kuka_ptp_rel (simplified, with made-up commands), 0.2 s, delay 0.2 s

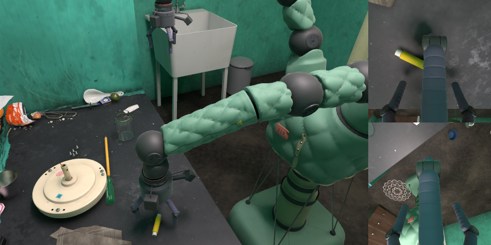R joints 19 17 5 85 -20 67 -12, 506 -433 1068, 0 0 -100, 0 -100 0, 102. L joints -5 79 1 35 -21 69 41, 737 99 818, 0 0 -100, 47 -88 0, 102. Torso joints 202. Camera 847 520 1452, -33 -73 -60, -91 41 0

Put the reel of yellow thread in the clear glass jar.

R: GRIP(102.0)
L: PTP_REL {A1 0.05, A2 0.15, A3 0.05, A4 -0.05, A5 -0.03, A6 -0.11, A7 0.00}
L: GRIP(62.0)
